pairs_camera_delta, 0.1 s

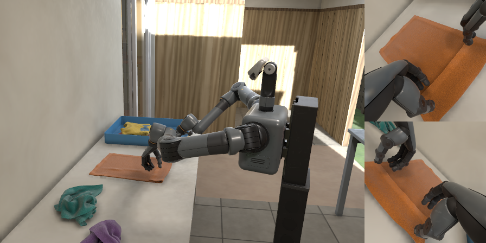R -79 178 1844, -12 94 31, -99 -9 -12, 48, tips 16 15 124, 26 79 125, 6 79 125, -15 79 121. L -142 237 1691, 33 92 22, 85 -18 -50, 34, tips 17 -22 124, 26 -72 125, 6 -72 124, -15 -72 121. Base. Camera 1605, 3 -95 -30

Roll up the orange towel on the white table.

R: position x=+0 y=+0 z=+0 grip=+1 thumb thumb_x=+0 thumb_y=+1 thumb_z=+0 index index_x=+0 index_y=+0 index_z=+0 middle middle_x=+0 middle_y=+0 middle_z=+0 ring ring_x=+0 ring_y=+0 ring_z=+0 | L: position x=+8 y=-3 z=-3 rotation rx=+1.0 ry=-2.0 rz=+6.3 grip=+5 thumb thumb_x=+0 thumb_y=+3 thumb_z=+0 index index_x=+0 index_y=-3 index_z=+0 middle middle_x=+0 middle_y=-3 middle_z=+0 ring ring_x=+0 ring_y=-3 ring_z=+0 | base forward=+0 left=+0 turn_left=+0.0
